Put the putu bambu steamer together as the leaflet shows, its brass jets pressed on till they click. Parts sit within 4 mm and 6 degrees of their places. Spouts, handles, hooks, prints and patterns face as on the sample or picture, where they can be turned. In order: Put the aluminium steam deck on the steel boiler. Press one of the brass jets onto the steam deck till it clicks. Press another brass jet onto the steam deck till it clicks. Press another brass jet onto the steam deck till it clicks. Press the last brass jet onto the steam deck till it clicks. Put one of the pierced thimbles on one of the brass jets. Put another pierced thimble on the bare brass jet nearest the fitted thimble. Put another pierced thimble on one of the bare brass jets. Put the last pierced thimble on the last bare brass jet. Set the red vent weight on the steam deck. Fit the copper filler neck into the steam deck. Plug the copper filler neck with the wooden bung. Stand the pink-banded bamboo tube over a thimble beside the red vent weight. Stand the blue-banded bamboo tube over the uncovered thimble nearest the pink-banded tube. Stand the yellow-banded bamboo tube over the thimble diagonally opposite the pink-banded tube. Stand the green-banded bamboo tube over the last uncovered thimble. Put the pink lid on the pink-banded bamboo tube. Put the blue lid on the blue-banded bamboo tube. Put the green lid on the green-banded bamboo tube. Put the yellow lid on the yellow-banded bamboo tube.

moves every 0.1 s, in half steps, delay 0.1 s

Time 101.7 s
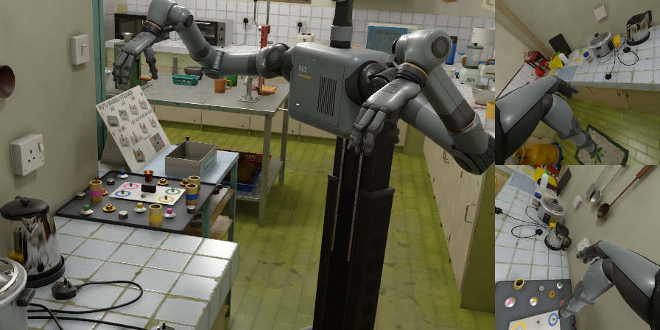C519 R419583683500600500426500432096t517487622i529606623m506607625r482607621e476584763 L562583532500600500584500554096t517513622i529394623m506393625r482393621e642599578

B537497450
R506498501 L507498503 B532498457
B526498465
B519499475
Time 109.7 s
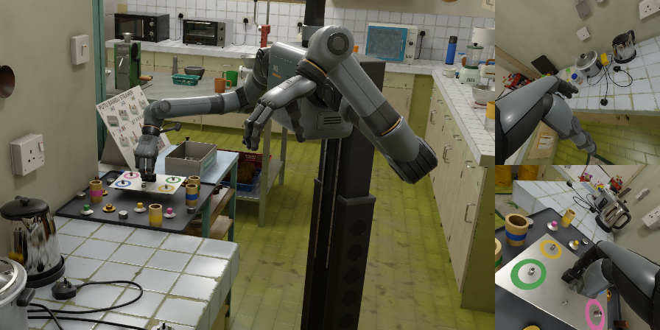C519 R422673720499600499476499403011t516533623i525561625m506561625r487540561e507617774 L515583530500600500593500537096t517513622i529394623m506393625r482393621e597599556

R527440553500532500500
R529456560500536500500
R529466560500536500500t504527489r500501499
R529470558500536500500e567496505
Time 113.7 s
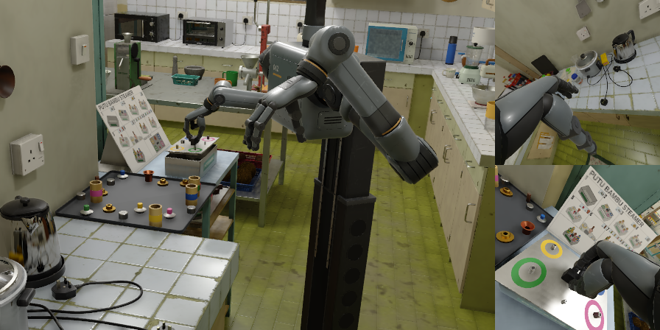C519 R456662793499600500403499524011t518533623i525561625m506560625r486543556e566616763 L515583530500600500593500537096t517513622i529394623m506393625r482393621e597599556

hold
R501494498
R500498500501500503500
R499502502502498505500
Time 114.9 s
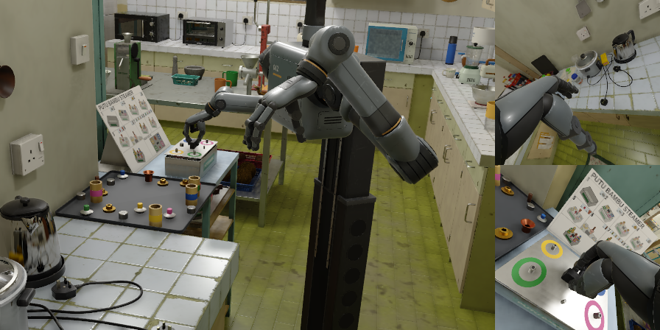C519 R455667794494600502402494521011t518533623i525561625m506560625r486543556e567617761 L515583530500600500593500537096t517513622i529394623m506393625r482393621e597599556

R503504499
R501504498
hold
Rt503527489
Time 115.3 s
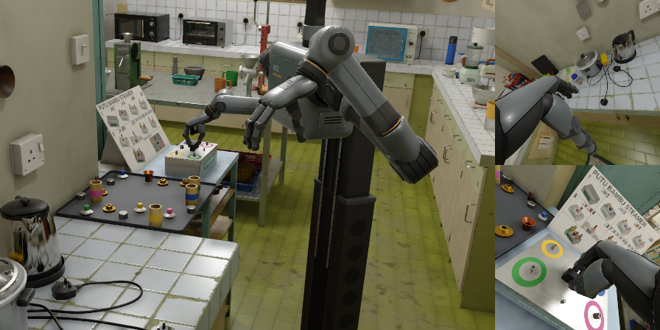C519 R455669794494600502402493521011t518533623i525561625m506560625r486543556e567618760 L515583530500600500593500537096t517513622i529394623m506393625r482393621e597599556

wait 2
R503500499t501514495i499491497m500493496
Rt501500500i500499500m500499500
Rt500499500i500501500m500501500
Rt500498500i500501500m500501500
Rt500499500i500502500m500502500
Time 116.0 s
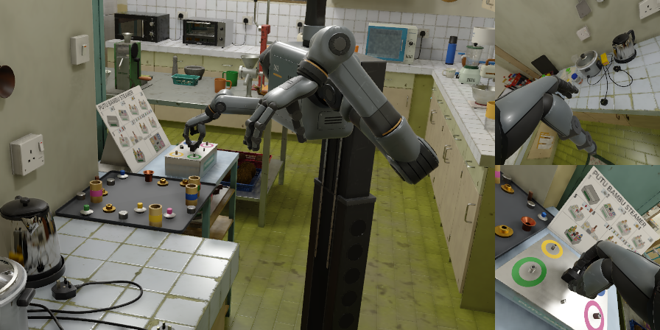C519 R455669794493600502403493521014t518531624i525562626m506561625r486543556e567618760 L516583530500600500593500537096t517513622i529394623m506393625r482393621e597599556

Rt500498500i500503500m500503500
R500500500t500492500i501509499m500508499r500499504
Rt499491500i501509499m500509499r500497506
Rt499493500r500497507
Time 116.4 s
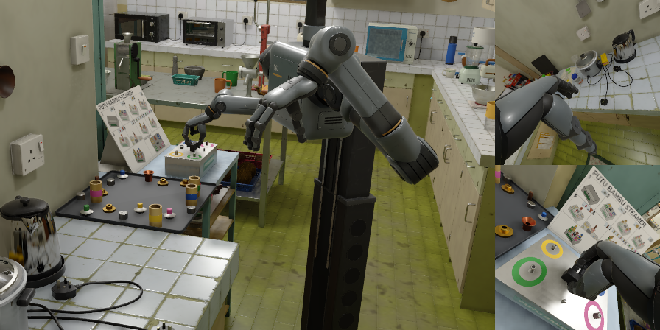C519 R455669794493600502403493521025t518526624i525568625m506567625r487542558e567618760 L516583530500600500593500537096t517513622i529394623m506393625r482393621e597599556

Ri500502500r500499506
Rr500500505
hold
R500490500
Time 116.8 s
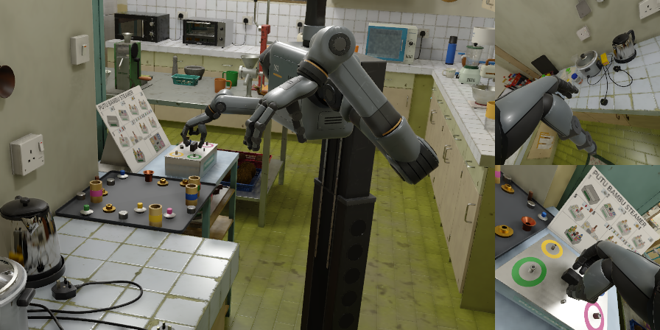C519 R455669794493600502403493521035t517521624i526572625m506572624r487540565e567618760 L516583530500600500593500537096t517513622i529394623m506393625r482393621e597599556

R497474503
R485460494
R472450475500498500500
R465460450498496499500
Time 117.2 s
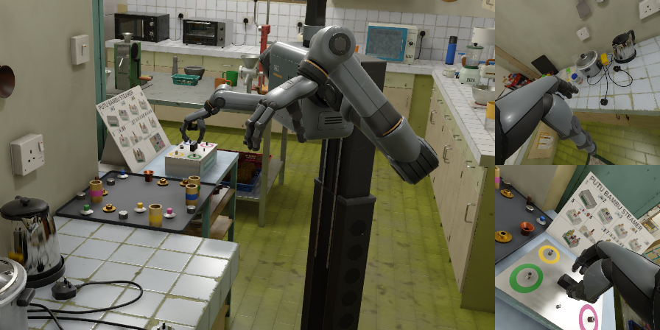C519 R453663793493600502402493521035t517521624i526572625m506572624r487540566e566617762 L516583530500600500593500537096t517513622i529394623m506393625r482393621e597599556

R471486425499496497500
R480508409501496498500
R486522405500496500500
R493532405498496499500
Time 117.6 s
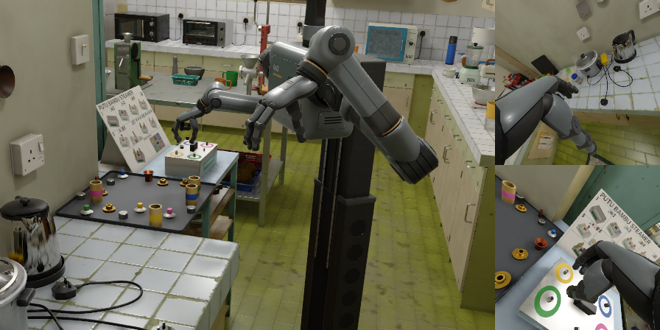C519 R448661776494600502402494518035t517521624i526572625m506572624r487540566e563621760 L516583530500600500593500537096t517513622i529394623m506393625r482393621e597599556

R498540408498496499500
R502548414498496499500
R507554418498496499500e511514465
R511556429e514500482
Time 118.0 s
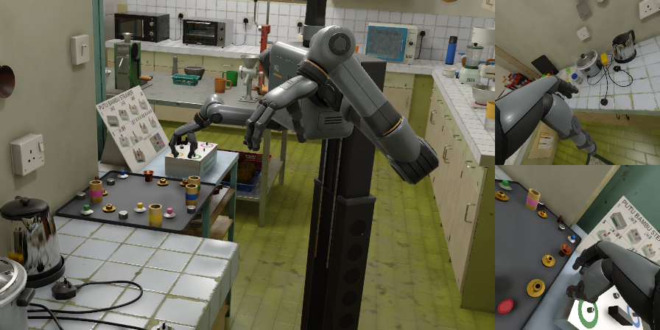C519 R448670757495600501401495515035t517521624i526572625m506572624r487540566e563627751 L516583530500600500593500537096t517513622i529394623m506393625r482393621e597599556

R516550448500498500500e514490502
R514540467e512490507
R512530483
R508520492
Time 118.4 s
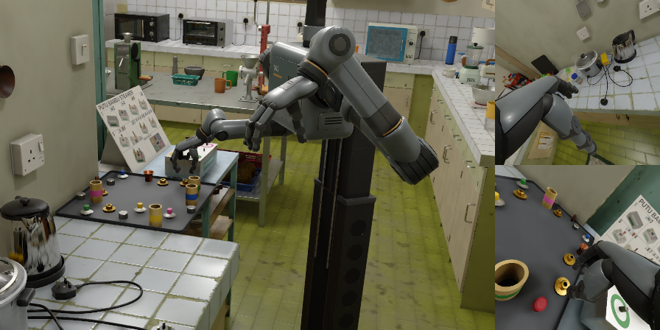C519 R451680746495600501401495514035t517521624i526572625m506572624r487540566e566626749 L516583530500600500593500537096t517513622i529394623m506393625r482393621e597599556

R505512493
hold
hold
hold
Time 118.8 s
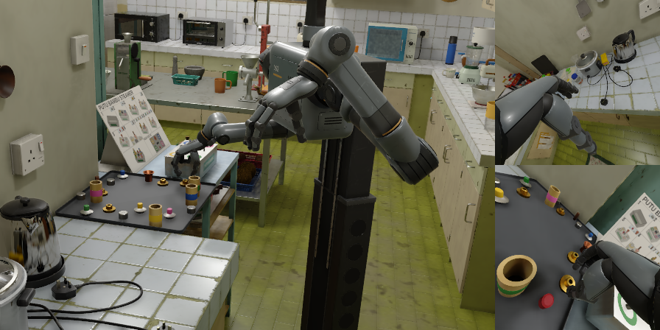C519 R452682745495600500401495514035t517521624i526572625m506572624r487540566e567626748 L516583530500600500593500537096t517513622i529394623m506393625r482393621e597599556

hold
hold
R500500500
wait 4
R499502502
hold
hold
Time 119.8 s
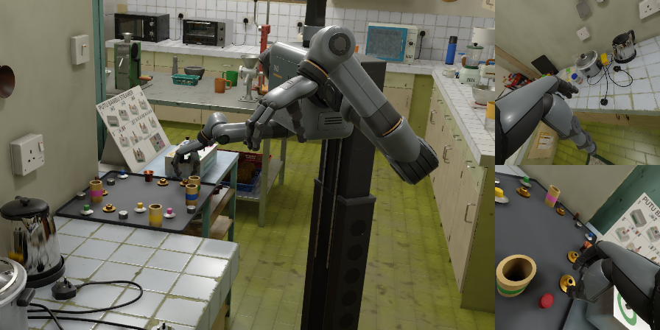C519 R452682746495600500401495514035t517521624i526572625m506572624r487540566e567626748 L516583530500600500593500537096t517513622i529394623m506393625r482393621e597599556

hold
R499516502
R499530502500502500500e496500505
R499530502
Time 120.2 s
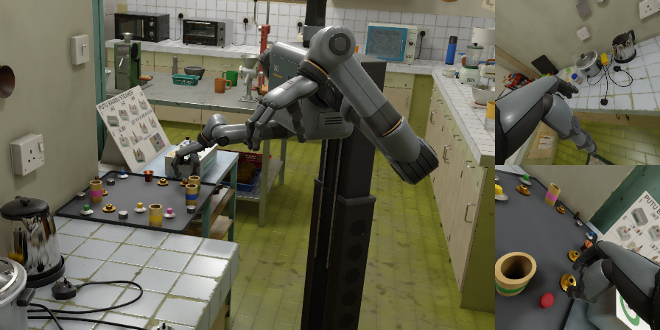C519 R451685746495600500401495514035t517521624i526572625m506572624r487540566e567626748 L516583530500600500593500537096t517513622i529394623m506393625r482393621e597599556

R499522502
R502512501
hold
hold
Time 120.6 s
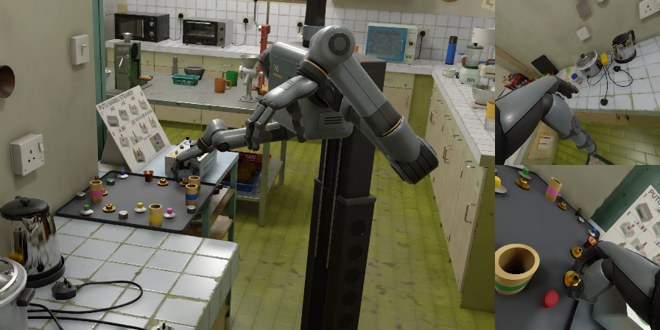C519 R451689746495600500401495515035t517521624i526572625m506572624r487540566e566627748 L516583530500600500593500537096t517513622i529394623m506393625r482393621e597599556

R500500500
Rt500504500i500496500m500498500
Rt500506500i499494500m500495500
Ri499494500
Rt500505500i499494500m500495500
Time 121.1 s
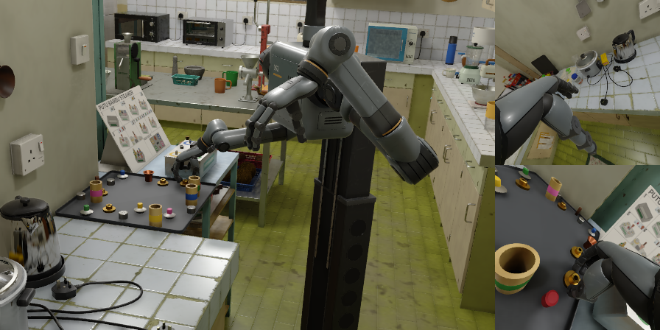C519 R451689746495600500401495515029t517524624i526569625m506570624r487540566e566627748 L516583530500600500593500537096t517513622i529394623m506393625r482393621e597599556

Rt500504500i499494500m500495500
Rt500504500i499494500m500495500
Rt500504500i499493500m500495500
Rt500500499i500498499m500495500
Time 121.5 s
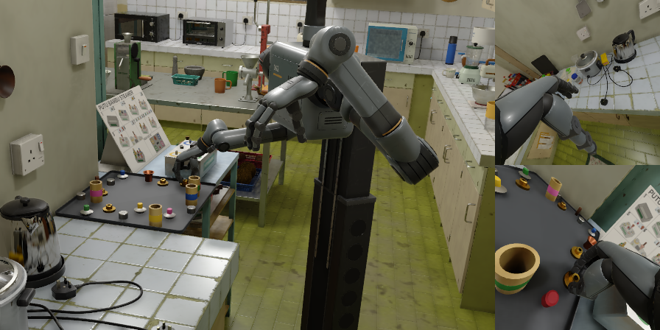C519 R451689746495600500401495515018t517529624i525562625m506564624r487540566e566627748 L516583530500600500593500537096t517513622i529394623m506393625r482393621e597599556

Rm500495500
Rm500495500
Rm500495500
Rt501507499i500496499m500498499
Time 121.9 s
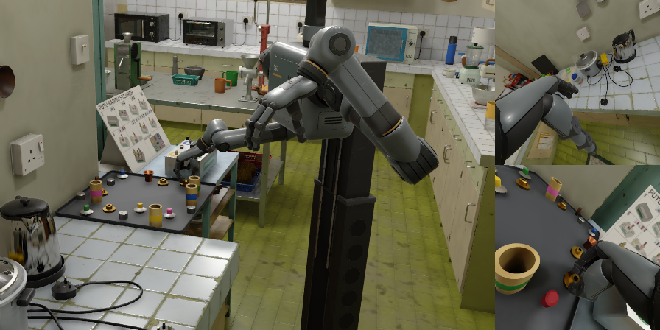C519 R451689746495600500401495515015t517528623i525561625m506559625r487540566e566627748 L516583530500600500593500537096t517513622i529394623m506393625r482393621e597599556

Rt502521494i499490497m500493496r500500498
Rt502526492i499488496m500491495r500500497
R500496500m500491495
R500478500i499486495m500489495r500500497
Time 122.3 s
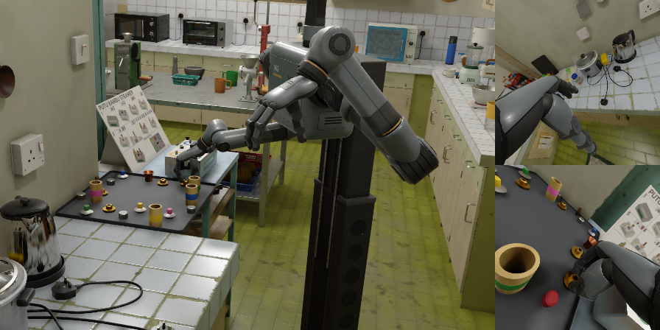C519 R451689746495600500401495515011t517531623i525560624m506557624r487540565e566627748 L516583530500600500593500537096t517513622i529394623m506393625r482393621e597599556

R499456502t503524491r500500497
R497432507i499485495
R494416519500502500500t503527489i499485494m500488493r500500497
R495420546498508499500t504529488i499483493m500486493
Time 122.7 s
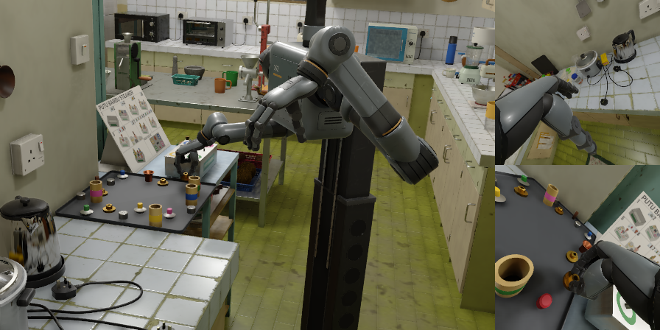C519 R451680747495600501401495515011t516531623i525560625m506557624r487540561e567625751 L516583530500600500593500537096t517513622i529394623m506393625r482393621e597599556

R500430572498516499500t504532486i498481492m500485492r500501497
R506444587500520500500
R512452594500522500500r500501498
R515460596500522500500r500501499
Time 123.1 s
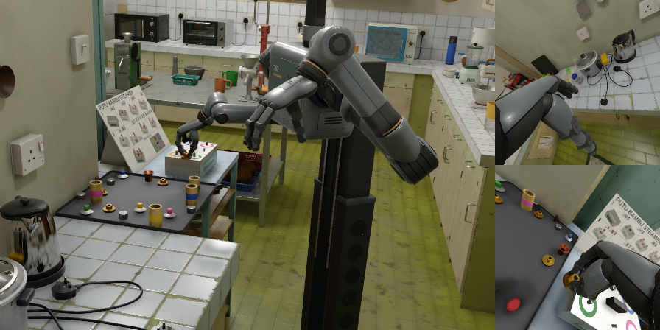C519 R451664760495600500403495525010t516532623i525560625m506557624r487541558e567620757 L516583530500600500593500537096t517513622i529394623m506393625r482393621e597599556

R519466597502524501500
R525474600502526501500
R526478601500526500500e508484512
R528484601501528498500e505486513
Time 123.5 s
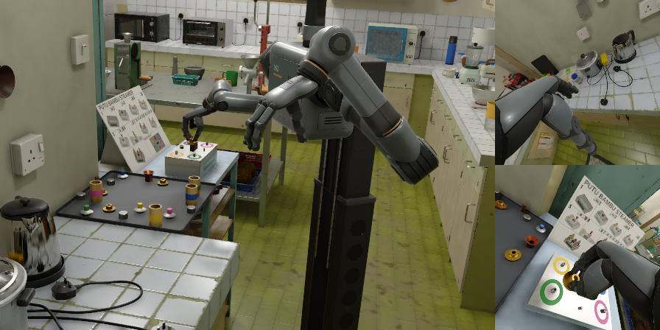C519 R455657782495600501409495542010t516532623i525560625m506557624r487542557e569617759 L516583530500600500593500537096t517513622i529394623m506393625r482393621e597599556

R530492598501528498500e495508496
R533502590502526501500e492524479
R534512578502524501500e495520482
R529518554501518498500e498510488
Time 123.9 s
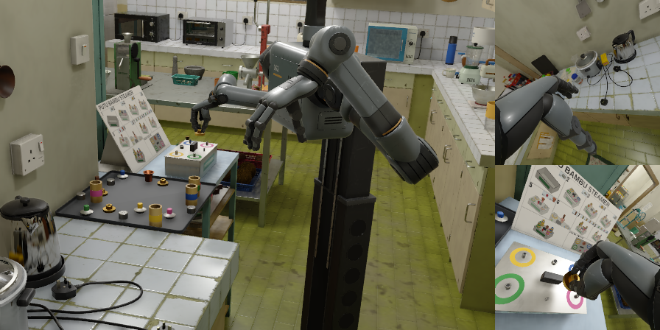C519 R462655803495600501420496559010t516532623i525560625m506557624r487542557e569617759 L516583530500600500593500537096t517513622i529394623m506393625r482393621e597599556

R523522532501512498500e500506489
R515524515e503506488
R512524503502502501500e506506487
R507516499502502501500
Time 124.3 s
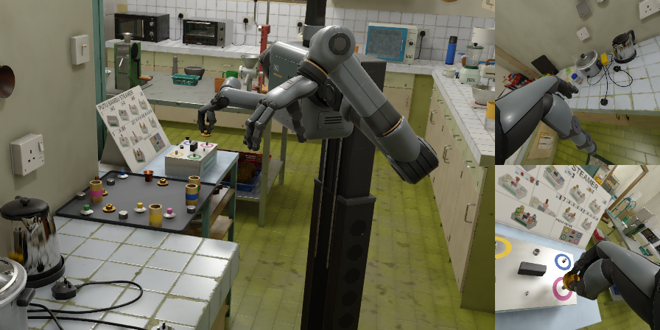C519 R467660812496600502426496567010t516532623i525560625m506557624r487542557e569619757 L516583530500600500593500537096t517513622i529394623m506393625r482393621e597599556

R505510498
hold
hold
hold
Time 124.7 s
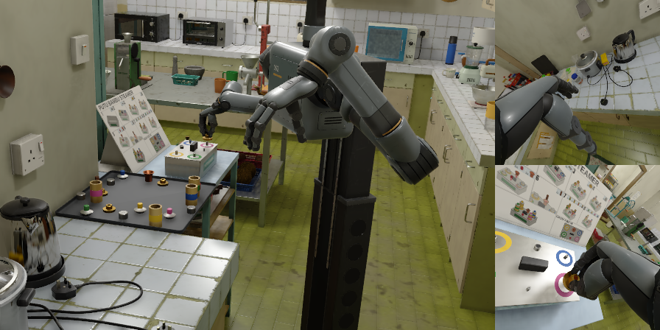C519 R468663811496600503426495568010t516532623i525560625m506557624r487542557e569620755 L516583530500600500593500537096t517513622i529394623m506393625r482393621e597599556

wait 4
R500502500499500502500
R501506503498500504500
R501510503498500506500
R500510500
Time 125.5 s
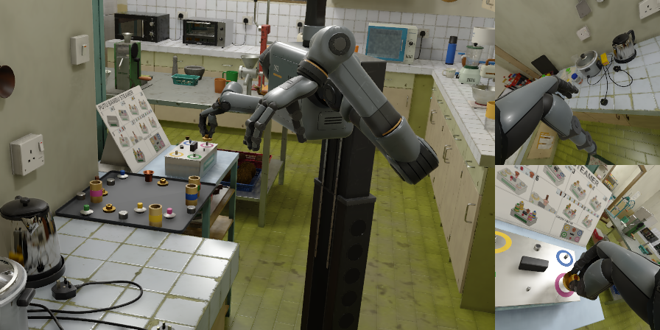C519 R468663812495600502427495568010t516532623i525560625m506557624r487542557e570620754 L516583530500600500593500537096t517513622i529394623m506393625r482393621e597599556

R500510500
R500510500
R500512500
R500512500
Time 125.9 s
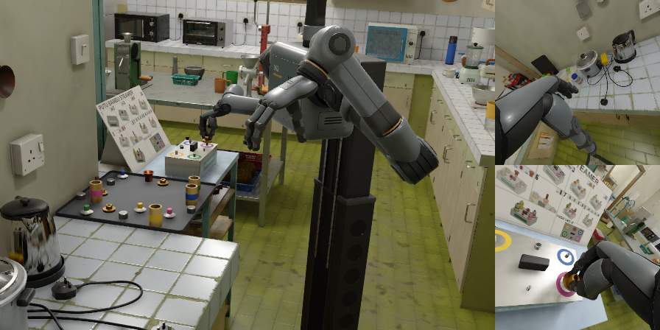C519 R468666812493600501427494568010t516532623i525560625m506557624r487542557e570621753 L516583530500600500593500537096t517513622i529394623m506393625r482393621e597599556

R500510500
R500510500t506531486i498481492m500486493r500501499
R500510500
R502510501
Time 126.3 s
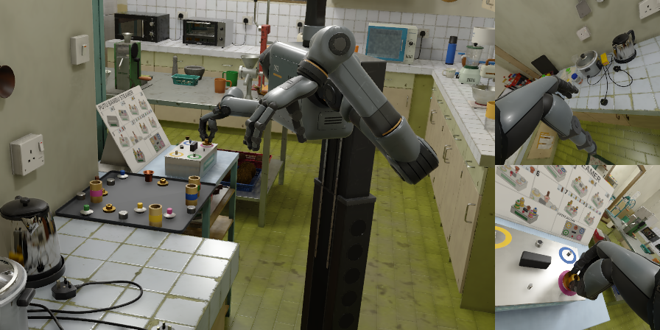C519 R468668812493600501427494568010t516532623i525560625m506557624r487542557e569622753 L516583530500600500593500537096t517513622i529394623m506393625r482393621e597599556

R502510501
R500514500
R500516500
hold
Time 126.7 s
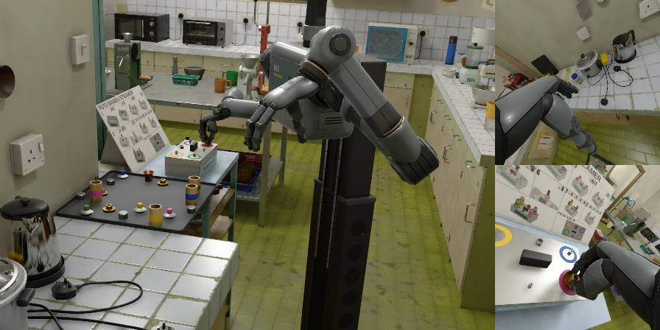C519 R468669812493600502427493568010t518532623i525560625m506556624r486543556e569622752 L516583529500600500593500537096t517513622i529394623m506393625r482393621e597599556

R500516500
Rt503531487m500487493
hold
R500518500
R500524500
R500530500
R500534500498500499500t503531486i499482493m500486492
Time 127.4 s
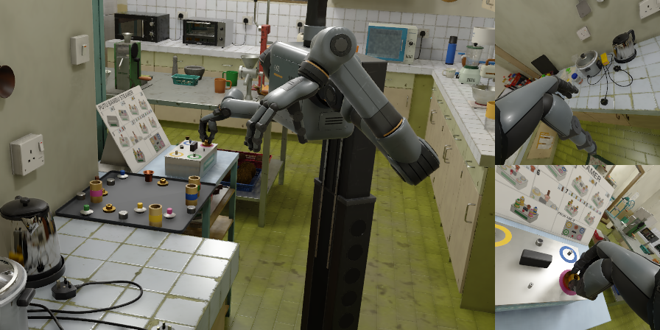C519 R468669812492600502427493567010t518532623i525560625m506556624r486543556e569622752 L516583529500600500593500537096t517513622i529394623m506393625r482393621e597599556

R502536501
R502538501
R499538502
hold
R499534502
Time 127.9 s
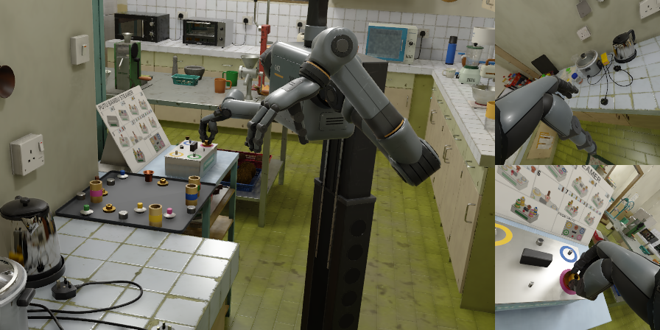C519 R468670812492600503426492567010t518532622i525561625m506557624r486543556e569622752 L517583529500600500593500537096t517513622i529394623m506393625r482393621e597599556

R499526502
R499518502
R499510502
R499506502
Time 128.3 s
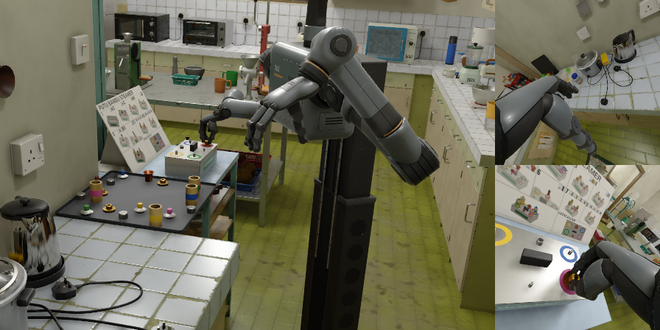C519 R468670812493600502426493567010t518532622i525561625m506557624r486543556e569622752 L516583529500600500593500537096t517513622i529394623m506393625r482393621e597599556

R499502502
R497500501
R497498501
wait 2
Rt501516495i499490497m500492497
R500500500t501500500i500499500m500499500
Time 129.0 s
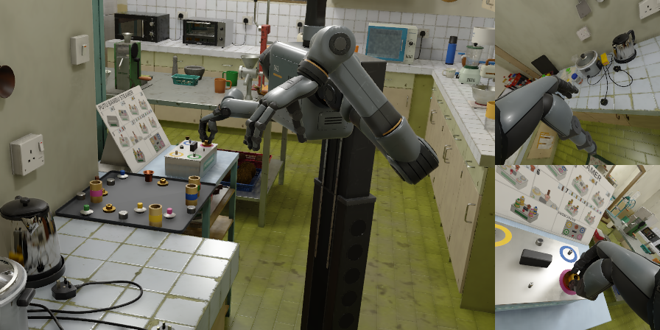C519 R468669812493600502427493568011t517532623i525561625m506557624r486543556e569622752 L516583530500600500593500537096t517513622i529394623m506393625r482393621e597599556

Rt500499500i500501500m500501500
Rt500499500i500502500m500502500
Rt500499499i500502499m500502499
Rt500498500i500503500m500503500
Rt499492500i501509500m500512500r500499504
Rt499491501i501509500m500514500r500499505
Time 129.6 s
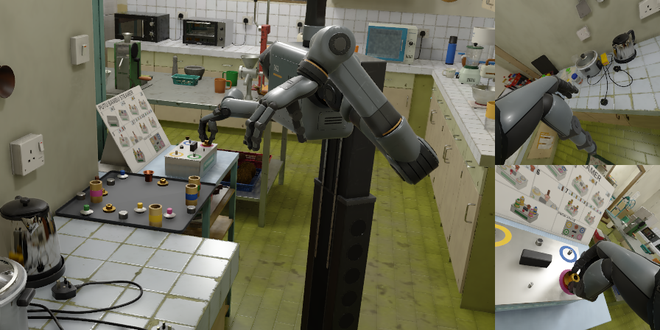C519 R468670812493600502427494568016t518529623i525564625m506560624r486543556e569622752 L516583530500600500593500537096t517513622i529394623m506393625r482393621e597599556

Rt499494500m500510500r500499505
Rt500498500r500499505
Rr500499505
Rr500499505
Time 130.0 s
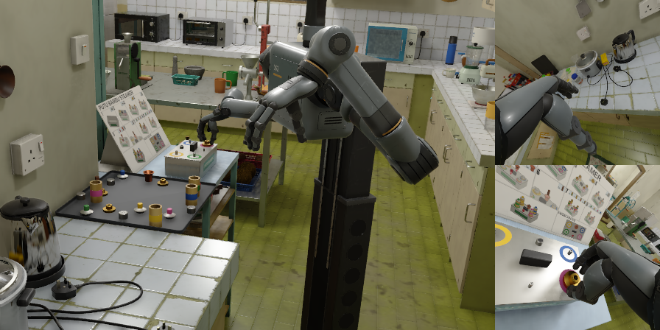C519 R468670812493600501427494568034t517521623i526572625m506572624r487541562e569622752 L516583530500600500593500537096t517513622i529394623m506393625r482393621e597599556

R497492497
R494476489500496500500i500499500
R484464471500488500500
R472462449500476500500
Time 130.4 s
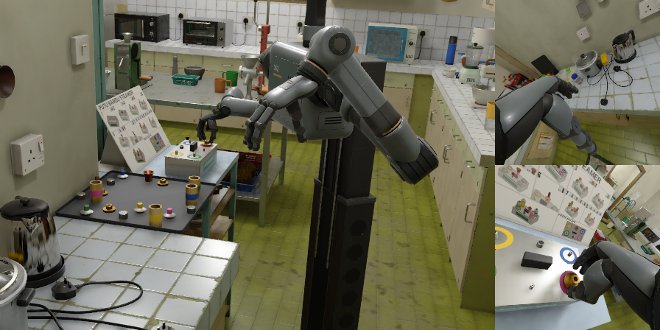C519 R467667811493600501426494567034t517521623i526573625m506572624r487540567e569622753 L516583530500600500593500537096t517513622i529394623m506393625r482393621e597599556

R462472431501468498500
R454482424502466501500
R453492421502464501500
R454500419500464500500
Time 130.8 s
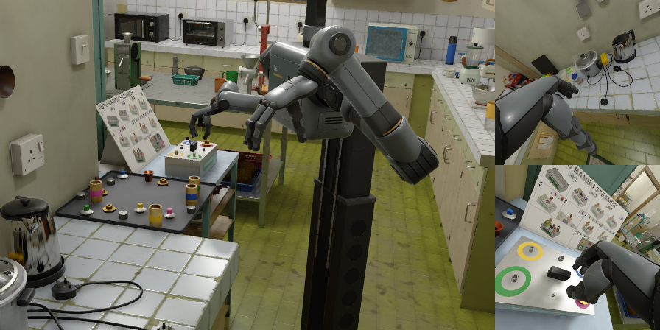C519 R460661797493600501413493549034t517521623i526572625m506572624r487540567e570619756 L516583530500600500593500537096t517513622i529394623m506393625r482393621e597599556

R454506419500464500500
R453508421500464500500
R455512422501464498500
R456516420501464498500
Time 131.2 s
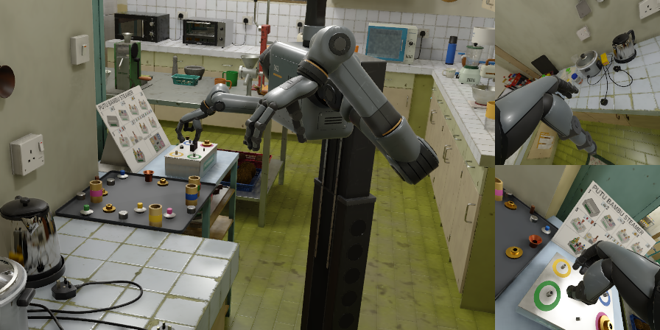C519 R450662779493600500403493524034t517521623i526572625m506572624r487540567e566619761 L516583530500600500593500537096t517513622i529394623m506393625r482393621e597599556

R454522419500464500500
R454526419500464500500
R455530422500464500500
R456536425498466499500
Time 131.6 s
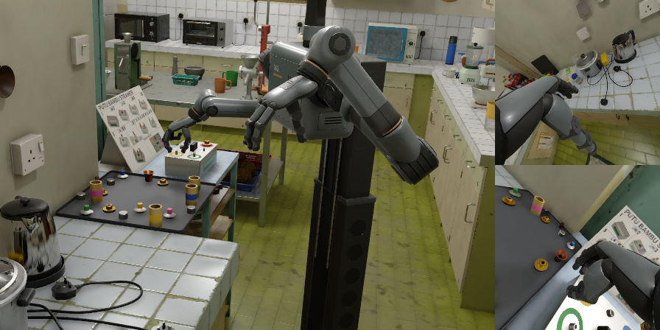C519 R440666762494600500400494497034t517521623i526572625m506572624r487540567e557620766 L516583530500600500593500537096t517513622i529394623m506393625r482393621e597599556

R464540437498472499500
R474538454500478500500
R484532471500486500500
R490528483500492500500
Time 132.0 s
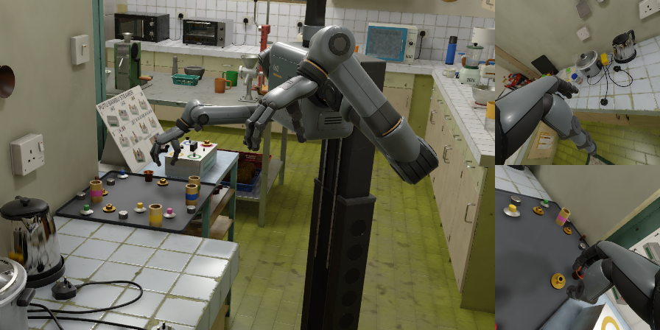C519 R432674748495600498403495475034t517521623i526572625m506572624r487540567e546623769 L516583530500600500593500537096t517513622i529394623m506393625r482393621e597599556

R496528489
R497528497
R501524498
R502516501
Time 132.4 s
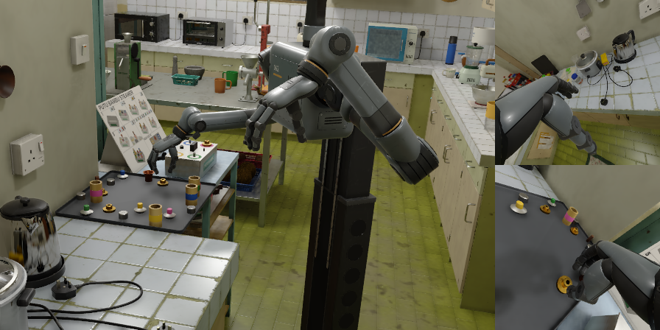C519 R431681745495600498404495472034t517521623i526572625m506572624r487540567e544625768 L516583530500600500593500537096t517513622i529394623m506393625r482393621e597599556

R500508500
hold
hold
hold
